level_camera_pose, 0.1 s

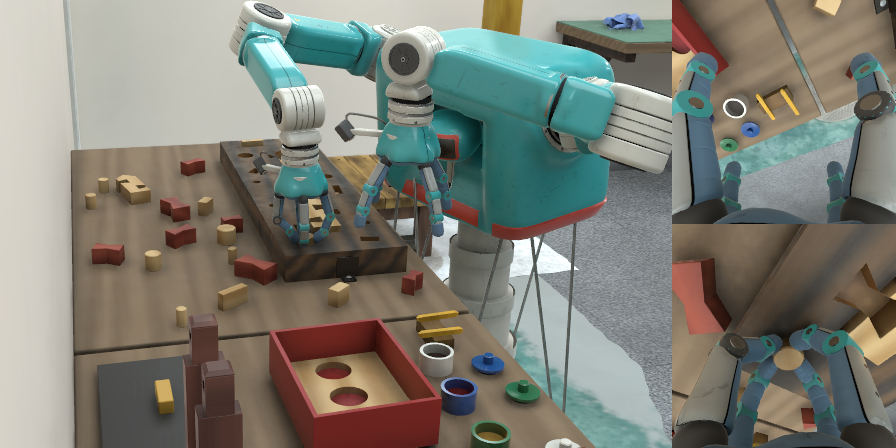R -38 541 1349, 5 100 0, 99 -5 12, 18, tips 0 -11 122, 16 0 121, 0 21 122, -15 0 122. L 106 416 1142, 0 100 0, -53 0 85, 126, tips 0 73 123, 73 0 123, 0 -73 123, -73 0 123. Base. Camera 599, 1 36 93, 100 -3 0
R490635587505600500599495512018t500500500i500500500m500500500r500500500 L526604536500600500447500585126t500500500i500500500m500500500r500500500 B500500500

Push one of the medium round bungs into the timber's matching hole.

R490638588505600500599495512004t500529476i461500464m500458464r540500462 L526604535500600500447500585126
